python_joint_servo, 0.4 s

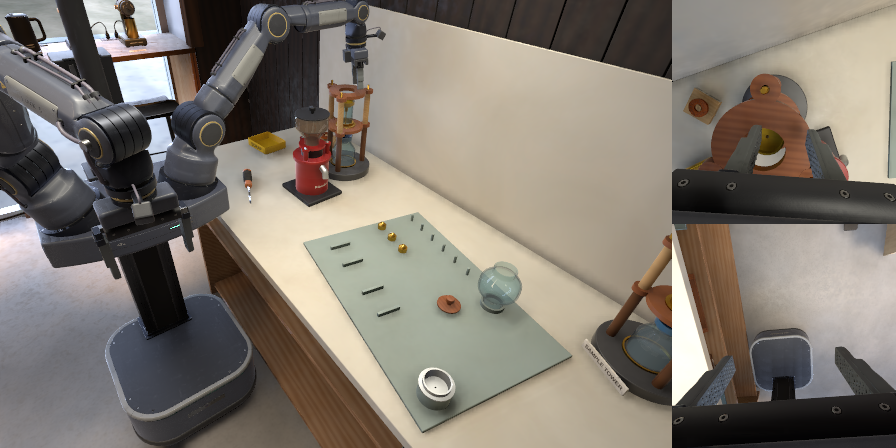R joints -33 38 -14 75 -11 76 25, 511 -57 318, 0 0 -100, 0 -100 0, 110. L joints 101 28 13 41 -3 86 -26, 30 787 344, 4 11 -99, 91 -40 0, 48. Torso joints 578. Base. Camera 1094 -131 781, -62 50 -60, 60 80 4
right.servo_j([-0.575, 0.665, -0.239, 1.303, -0.183, 1.323, 0.433])
right.gripper.move(0.110)
left.servo_j([1.771, 0.484, 0.236, 0.713, -0.056, 1.495, -0.449])
left.gripper.move(0.048)
torso.move(0.578)
base.move(0.000, 0.000, 0.000)

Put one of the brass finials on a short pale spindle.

left.servo_j([1.538, 0.454, 0.204, 0.829, -0.138, 1.430, -0.187])
